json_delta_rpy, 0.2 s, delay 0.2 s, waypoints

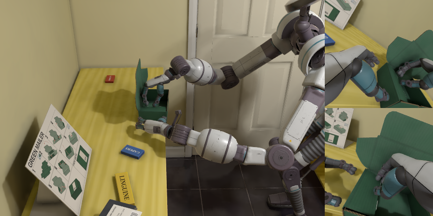R 888 22 885, 20 24 -95, 98 -12 17, 20, tips 22 38 153, 29 79 155, 6 78 154. L 881 136 853, 9 -95 -30, -99 -11 2, 100, tips 21 2 153, 30 -118 155, 6 -119 155. Base. Camera 835 1729 1902, 0 -85 -52, -100 1 -1

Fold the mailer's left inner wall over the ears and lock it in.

{"right": {"position": {"x": -0.2, "y": 0.6, "z": -0.4}, "rotation": {"roll": -0.5, "pitch": 0.3, "yaw": 0.7}, "grip": 0.18, "thumb": {"thumb_x": -0.2, "thumb_y": -1.5, "thumb_z": 0.5}, "index": {"index_x": 0.0, "index_y": 0.8, "index_z": 0.0}, "middle": {"middle_x": 0.0, "middle_y": 0.1, "middle_z": 0.0}}, "left": {"position": {"x": 2.1, "y": -12.4, "z": -5.0}, "rotation": {"roll": 0.0, "pitch": -2.8, "yaw": -7.2}, "thumb": {"thumb_x": -0.5, "thumb_y": 0.6, "thumb_z": 0.1}, "index": {"index_x": 0.0, "index_y": -0.1, "index_z": 0.0}, "middle": {"middle_x": 0.0, "middle_y": -0.1, "middle_z": 0.0}}, "base": {"forward": 0.6, "left": -0.1, "turn_left": 0.0}}
